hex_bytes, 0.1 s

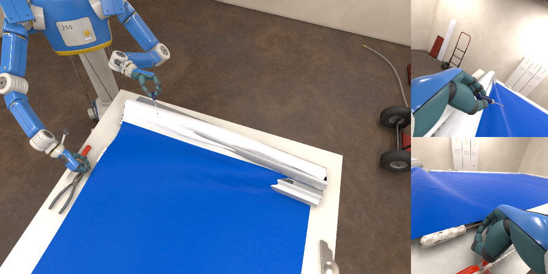R -494 1150 539, 52 82 25, 43 1 -90, 0, tips 17 37 106, 19 53 108, 6 44 68. L -198 917 775, 32 34 -89, -94 0 -34, 7, tips 15 -36 124, 23 -59 124, 7 -58 125. Base. Camera 1161, 3 85 52, 100 -4 0

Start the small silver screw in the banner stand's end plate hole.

8118047E1800800800FFF800800800800800800800800800800800800800800800FFF800800800800800800800800800800800800
